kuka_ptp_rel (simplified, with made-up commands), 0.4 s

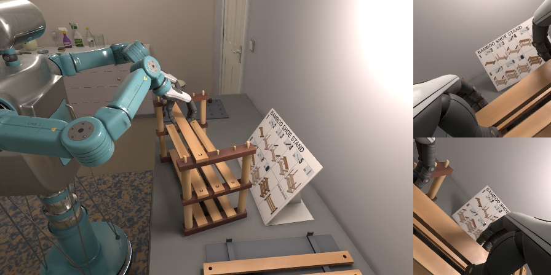R joints 92 25 -69 93 57 -88 51, 570 -81 342, -1 -1 -100, 98 19 -1, 37, tips 16 20 125, 22 72 126, 4 73 125. L joints 97 31 -77 105 59 -90 85, 537 88 342, 2 -16 -99, -98 -19 1, 37, tips 15 -21 124, 21 -73 126, 4 -74 125. Torso joints 337. Base. Camera 539 -845 767, 14 82 -55, 99 -16 0

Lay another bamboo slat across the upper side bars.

R: PTP_REL {A1 2.89, A2 4.36, A3 3.94, A4 3.27, A5 7.04, A6 -1.70, A7 -6.72}
R: GRIP(43.9)
R: SET_thumb({thumb_x 0.0, thumb_y -0.6, thumb_z -0.5})
R: SET_index({index_x -1.0, index_y 1.7, index_z 0.0})
R: SET_middle({middle_x 0.0, middle_y 2.1, middle_z 0.0})
L: PTP_REL {A1 1.07, A2 -0.33, A3 0.84, A4 -0.66, A5 1.12, A6 -0.91, A7 -0.69}
L: GRIP(43.9)
L: SET_thumb({thumb_x 0.0, thumb_y 1.7, thumb_z 0.0})
L: SET_index({index_x 0.0, index_y -1.0, index_z 0.0})
L: SET_middle({middle_x 0.0, middle_y -0.5, middle_z 0.0})
